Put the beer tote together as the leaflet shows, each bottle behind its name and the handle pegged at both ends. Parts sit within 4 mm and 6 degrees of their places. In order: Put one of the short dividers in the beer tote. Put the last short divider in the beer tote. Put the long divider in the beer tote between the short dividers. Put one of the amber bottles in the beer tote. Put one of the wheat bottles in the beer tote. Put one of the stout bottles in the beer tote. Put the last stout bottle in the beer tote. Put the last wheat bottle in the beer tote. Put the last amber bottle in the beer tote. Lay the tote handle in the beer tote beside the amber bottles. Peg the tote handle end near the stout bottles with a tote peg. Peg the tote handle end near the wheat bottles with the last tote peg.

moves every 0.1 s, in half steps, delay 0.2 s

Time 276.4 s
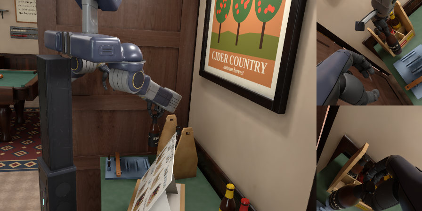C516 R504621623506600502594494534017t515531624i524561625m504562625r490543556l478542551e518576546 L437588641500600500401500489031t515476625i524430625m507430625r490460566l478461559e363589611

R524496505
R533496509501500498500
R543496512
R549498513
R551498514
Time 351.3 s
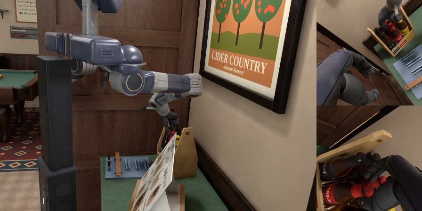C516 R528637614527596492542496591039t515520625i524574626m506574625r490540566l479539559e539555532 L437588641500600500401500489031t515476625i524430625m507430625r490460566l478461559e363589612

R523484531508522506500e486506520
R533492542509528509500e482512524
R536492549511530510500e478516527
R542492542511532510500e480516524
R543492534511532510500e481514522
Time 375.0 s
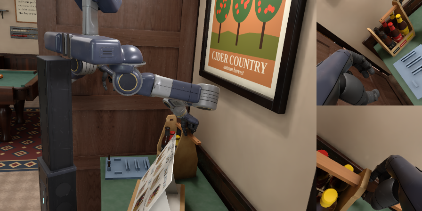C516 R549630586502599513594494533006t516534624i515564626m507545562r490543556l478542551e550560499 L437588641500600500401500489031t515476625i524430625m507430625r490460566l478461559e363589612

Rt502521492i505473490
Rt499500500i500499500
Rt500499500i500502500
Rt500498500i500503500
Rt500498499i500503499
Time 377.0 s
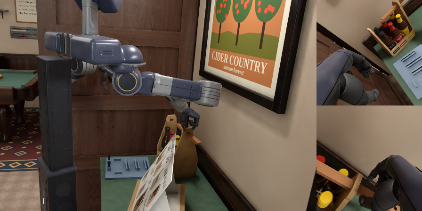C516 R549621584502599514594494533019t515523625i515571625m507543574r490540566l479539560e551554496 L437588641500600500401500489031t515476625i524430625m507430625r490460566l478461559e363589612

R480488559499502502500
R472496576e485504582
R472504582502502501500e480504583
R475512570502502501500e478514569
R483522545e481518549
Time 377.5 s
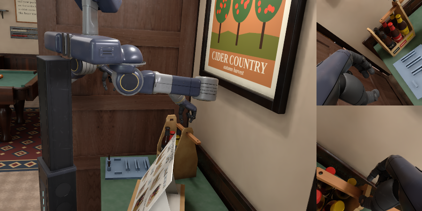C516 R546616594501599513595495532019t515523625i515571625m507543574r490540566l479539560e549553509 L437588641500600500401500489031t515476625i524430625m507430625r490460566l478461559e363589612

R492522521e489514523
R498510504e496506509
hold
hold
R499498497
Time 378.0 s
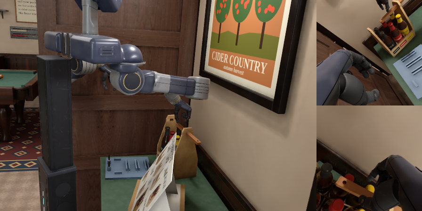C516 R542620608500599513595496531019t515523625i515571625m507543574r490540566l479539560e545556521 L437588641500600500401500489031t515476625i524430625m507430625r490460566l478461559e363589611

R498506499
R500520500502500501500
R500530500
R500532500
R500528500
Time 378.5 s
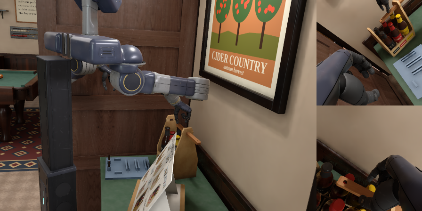C516 R542622609500599514595496531019t515523625i515571625m507543574r490540566l479539560e544557521 L437588641500600500401500489031t515476625i524430625m507430625r490460566l478461559e363589612

R497526501e495510506
R498518499e497502507
Re499500502
hold
hold
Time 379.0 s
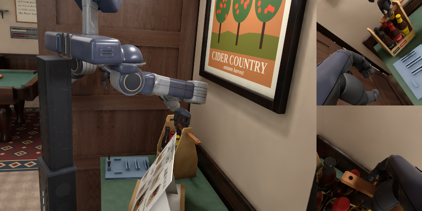C516 R542630609500599514595496531019t515523625i515571625m507543574r490540566l479539560e543561522 L437588641500600500401500489031t515476625i524430625m507430625r490460566l478461559e363589612

hold
Rt500506500i500496500
hold
Rt500506500i500495500
Rt500505500i500495500
Rt500504500i500495500
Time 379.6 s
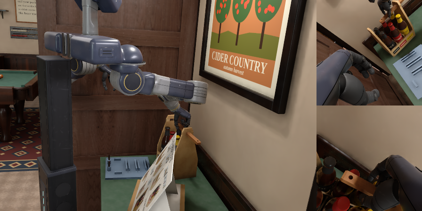C516 R542630609500599514595496531014t515527625i515568625m507543574r490540566l479539560e543561522 L437588641500600500401500489031t515476625i524430625m507430625r490460566l478461559e363589612

Rt499504500i500495500
Rt500509497i501492497
Rt502526490i504476490m500500498r500500497l500501498
Rt505539480i507463480m500500497l501500497
Rt506542477i509460477m500500497l501500497
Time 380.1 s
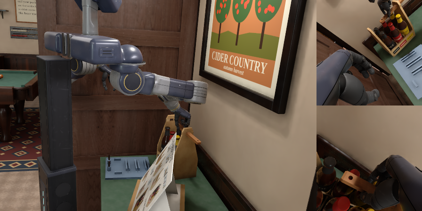C516 R542630609500599514595496531008t515531625i515564626m507543574r490540566l479539560e543561522 L437588641500600500401500489031t515476625i524430625m507430625r490460566l478461559e363589612

Ri509460477m500500497r500500497l501501497
Rm500500497l501500497
Rm500500497r500500497l500500498
Rm500500497r500500497l500500498
hold
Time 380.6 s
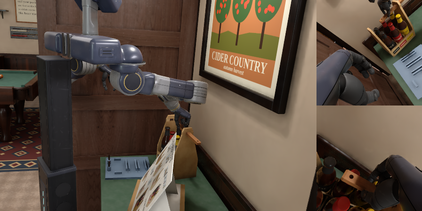C516 R542630609500599514595496531005t515534624i515564625m507543570r490541561l479540555e543561522 L437588641500600500401500489031t515476625i524430625m507430625r490460566l478461559e363589612

R496498509i509458476m500500497r499501497l500501498
R487498531502498501500
R478498545m500500497
R477498549500498500500m500501498r500501499l500501499
R479498548500496500500
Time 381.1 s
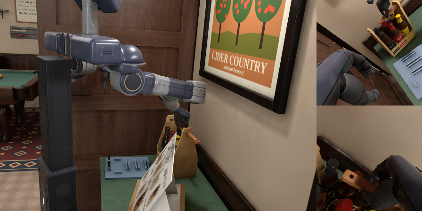C516 R541630613499599514595496531005t516534624i515564625m507543565r490541557l479540552e542561525 L437588641500600500401500489031t515476625i524430625m507430625r490460566l478461559e363589612

R482498542e475498539
R487498527m499501499r500501499l500501499e481492531
Re491496514
R498498499
R500498496
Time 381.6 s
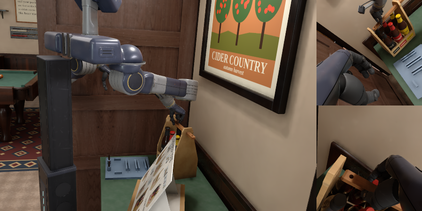C516 R535630625499599514594496533005t516534624i515564625m507544563r490542556l478542551e535562536 L437588641500600500401500489031t515476625i524430625m507430625r490460566l478461559e363589611

hold
R497498501
R494500508500498500500
R491500514
R491500514
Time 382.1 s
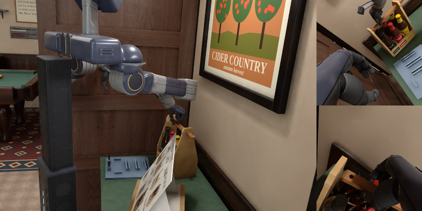C516 R535630626499599514594496533006t516534624i515564625m506545562r490543556l478542551e535562536 L437588641500600500401500489031t515476625i524430625m507430625r490460566l478461559e363589611

R494500508
hold
R499498497
hold
hold
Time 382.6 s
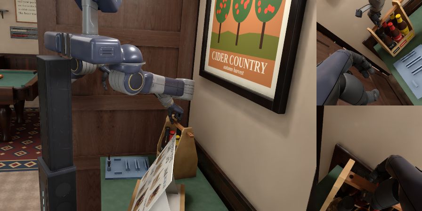C516 R534630629499599514594496534005t516534624i515564625m506545562r490543556l478542551e532562539 L437588641500600500401500489031t515476625i524430625m507430625r490460566l478461559e363589611

R497498505
R493498514
R490500517
R490500515
R493498514
R491498518
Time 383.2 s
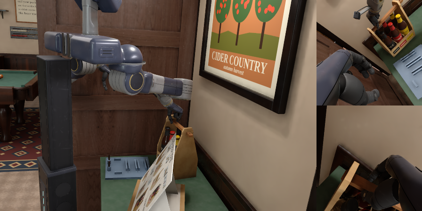C516 R533630632499599514594496534005t516534624i515564625m506545562r490543556l478542551e530562542 L437588641500600500401500489031t515476625i524430625m507430625r490460566l478461559e363589611

R496500509
hold
hold
Rt505538479
hold
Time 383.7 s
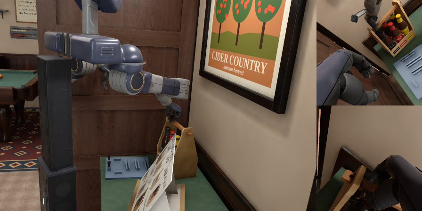C516 R531630635499599514594496534005t515535624i515564625m506545562r490543556l478542551e527563544 L437588641500600500401500489031t515476625i524430625m507430625r490460566l478461559e363589611

hold
Rt502521492i504476491
Rt500501500i500499500
Rt500499500i500502500
Rt500498500i500503500
Rt500497500i500503500
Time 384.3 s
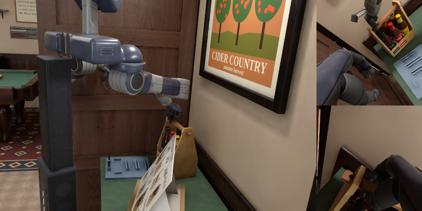C516 R531630635499599514594496534007t515533624i515565625m506545562r490543556l478542551e527563544 L437588641500600500401500489031t515476625i524430625m507430625r490460566l478461559e363589611

Ri500503500
Rt500497500
Rt500495500i500499500m500499505r500500503l500498503
Rm500498507r500499504
Rm500498508r500498507l501498506
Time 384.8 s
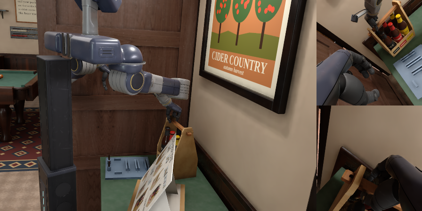C516 R531630635499599514594496534013t515530624i515570625m506545562r490543556l478542551e528563544 L437588641500600500401500489031t515476625i524430625m507430625r490460566l478461559e363589611

Rm500498504r500499504l501499503
Rm500499503r500500504
Rm500500502r500500502l500500502
R500484496t500503499i500496499m500502503r500499503l500500503
R500460491t502517496i503483495m500502501r500500501l500500502e510478498
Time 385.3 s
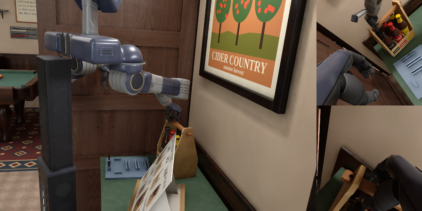C516 R531630635499599514594496534015t515525624i515569625m506542571r490541563l479539556e528563544 L437588641500600500401500489031t515476625i524430625m507430625r490460566l478461559e363589611

R499448488t501504499i501496499m500501502r500500502l501500502e513470495
R494452486t501517495i502484495m500500499r500500499l501500499
R477468482500498500500t503526488i504475488m500500497r500500497l501500497
R450488476500496500500t499498501i499502501m500500501r500499500l500500501
R425508471501492498500t499486505i498514505r500500502l500500502e496506505
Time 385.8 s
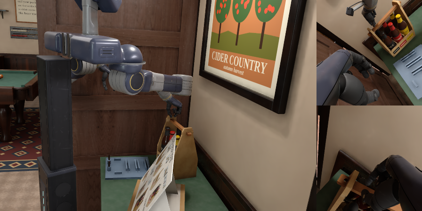C516 R531621634499599514594496534000t516536622i517558623m506543573r490541565l479539559e530558543 L437588641500600500401500489031t515476625i524430625m507430625r490460566l478461559e363589611

R411522468499488497500t499486504m500500502r500500502l500500502e492506507
R406532470498486499500m500500501r500500501l500500501e485516513
R405540476498482499500e479522516
R407546482498478499500e473524520
R409550487498476499500e471526519
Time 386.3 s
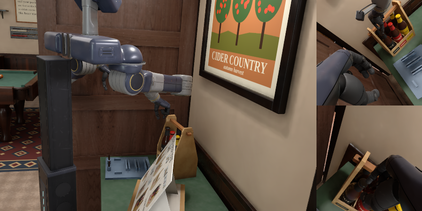C516 R511624627499599514591495542010t515529624i515565626m506543574r490540566l479539559e529559543 L437588641500600500401500489031t515476625i524430625m507430625r490460566l478461559e363589612

R410554488498472499500e469528518
R413556487498470499500e467528517
R415558483499470497500e465528517
R416558482501470498500e464530516
R415556479500470500500e464526516
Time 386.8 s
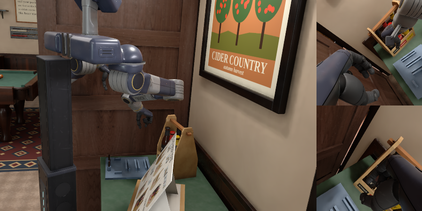C516 R486638624497599512578495563012t515528624i515565626m506543574r490540566l479539560e521566549 L437588641500600500401500489031t515476625i524430625m507430625r490460566l478461559e363589612

R413554478498472499500
R413552478499472497500
R411550477499470497500e454526513
R413552478499470497500t500501500e448524515
R416556482500470500500e446526512
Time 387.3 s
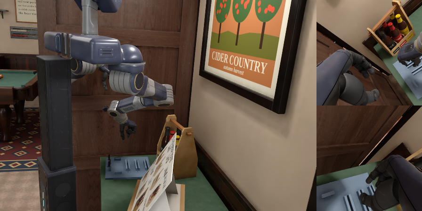C516 R464653619496599510559495580012t515528624i515565626m506543574r490540566l479539560e510574553 L437588641500600500401500489031t515476625i524430625m507430625r490460566l478461559e363589612

R432556485500476500500e448526506
R456548490500486500500
R476534495500492500500
hold
hold
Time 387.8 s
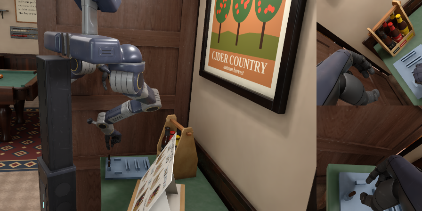C516 R442669615496600507536495593011t515529624i515565626m506543574r490540566l479539560e496581555 L437588641500600500401500489031t515476625i524430625m507430625r490460566l478461559e363589612

hold
hold
R499514497
R497528496
R496532498503500499500
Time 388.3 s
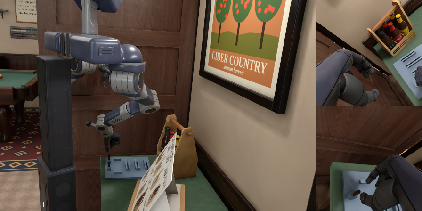C516 R441671615495600507535495594011t515529624i515565626m506543574r490540566l479539560e495582555 L437588641500600500401500489031t515476625i524430625m507430625r490460566l478461559e363589612

R500530500
R500528500e480510499
R498524499
R499514497
hold
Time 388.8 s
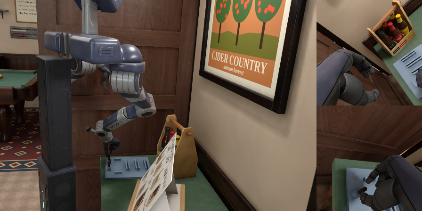C516 R441679615496600508535494594011t515529624i515565626m506543574r490540566l479539560e491586554 L437588641500600500401500489031t515476625i524430625m507430625r490460566l478461559e363589612

hold
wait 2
Rt500503500i500495500
Rt500504500
Rt500504500i500494500
Rt500504500i501494500
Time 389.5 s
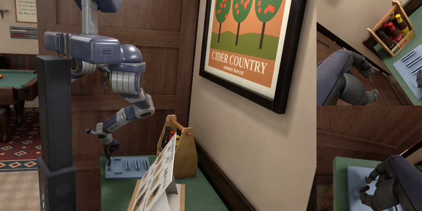C516 R441681615496600508535494594010t515529624i515565626m506543574r490540566l479539560e490587553 L437588641500600500401500489031t515476625i524430625m507430625r490460566l478461559e363589612

Rt500504500i501494500
Ri501494500
Rt500504500i501494499
Rt500502499
Rt500505498i500494497m500500498r500501498l500500498
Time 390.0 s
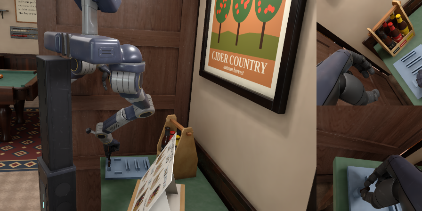C516 R441681615496600508535494594000t515535624i516556626m506543574r490540566l479539560e490587553 L437588641500600500401500489031t515476625i524430625m507430625r490460566l478461559e363589612

Ri500495498m500500497r500500497
Rt500505499i500495499m500500497l501500497
Rm500500497r500500497
Rm500500497l500501498
Rt500502500i501498499m500500498
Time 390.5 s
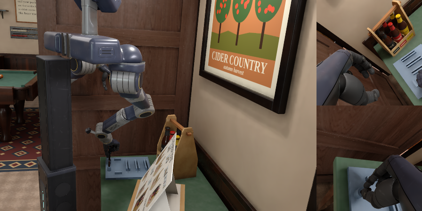C516 R441681616496600508535494594000t516537623i517552625m506543572r490540563l479539558e490587553 L437588641500600500401500489031t515476625i524430625m507430625r490460566l478461559e363589612

Rt500501500i500499500m500500501r500500501l500500501
Rt500499500i500502501m500500502
Rt500498500i499505501
Rt500496499i499505500
Rt500495500i499506500
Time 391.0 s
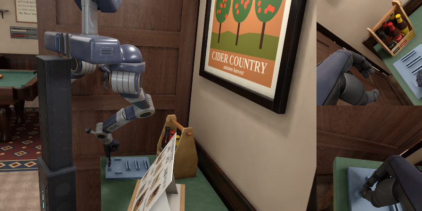C516 R441681615496600508535494594000t516537624i517551625m506543570r491540563l479540557e490587553 L437588641500600500401500489031t515476625i524430625m507430625r490460566l478461559e363589612

Rt499491500i498513499m500500502r500500502l500500501
Rt500493501i499511500l500500502
Rt499497500i499507500m500500502
Rm500500502r500500501
Rt500501500
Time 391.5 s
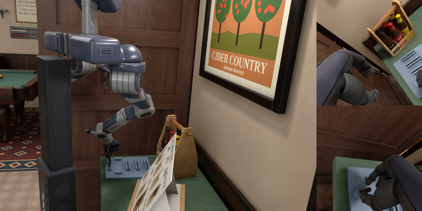C516 R441681615496600508535494593010t515529624i515563625m506543572r491540564l479539558e490587553 L437588641500600500401500489031t515476625i524430625m507430625r490460566l478461559e363589612

Rr499500501
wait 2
R504498495503500504500
R508500493508500506500
R507502490508500506500
R504500491505500507500
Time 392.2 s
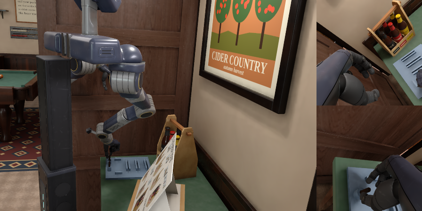C516 R442681615494599510535493593011t515529624i515565625m506543574r490540566l479540559e491587553 L437588641500600500401500489031t515476625i524430625m507430625r490460566l478461559e363589612

hold
R500500496
hold
hold
hold
hold
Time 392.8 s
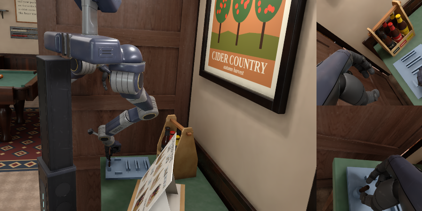C516 R442682614490599513535491593011t515529624i515565625m506543574r490540566l479540559e494589551 L437588641500600500401500489031t515476625i524430625m507430625r490460566l478461559e363589612

R501498498
R503498499
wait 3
Rt500504500i501495500
hold
Rt500504500i501495500
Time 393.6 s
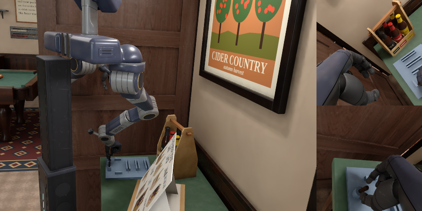C516 R443682615491599513535491593011t515529624i515565625m506543574r490540566l479540559e494589551 L437588641500600500401500489031t515476625i524430625m507430625r490460566l478461559e363589612

Rt500504500i500495500
Rt500504500i500495500
Ri500495500
Rt499500500
Rt500504499i501495498m500500499r500500499
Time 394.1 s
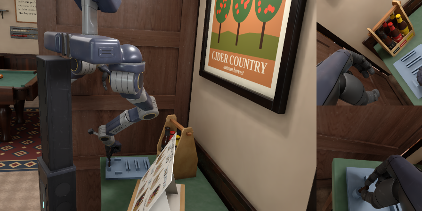C516 R443682615491599513535491593001t515535624i516557626m506543574r490540566l479540559e494589551 L437588641500600500401500489031t515476625i524430625m507430625r490460566l478461559e363589612

Rt500507498i501493497m500500497r500500497l500500497
hold
Rt501509498i501493498m500500497r500500497l501500497
Rt501508498m500500497r500500497l501501498
Rm500500497l501501498
